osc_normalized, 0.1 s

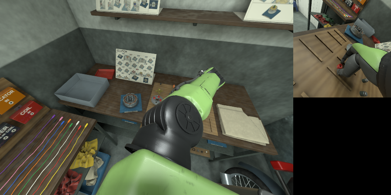R 68 -602 33, 0 1 -100, 91 42 0, 14, tips 15 26 124, 15 67 126, 7 43 72, -10 40 65. Base. Head -66 52. Camera 80 -69 742, 25 -56 -79, -91 -41 0

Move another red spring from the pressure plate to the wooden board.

[0.000, 0.000, 0.000, 0.000, 0.000, 0.000, 0.70, 0.000, 0.000, 0.000, 0.000, 0.000, 0.000, 0.000, 0.000, 0.000, 0.000, 0.000, 0.000, 0.000, 0.000, 0.000, 0.000, 0.000]
